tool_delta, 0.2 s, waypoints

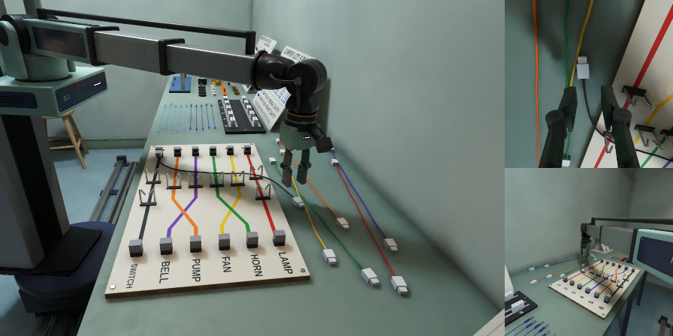R 110 350 665, -1 100 1, -91 0 -43, 28. Camera 415, 2 44 90, 100 -4 0

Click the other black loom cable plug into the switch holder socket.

R506495505501501499500
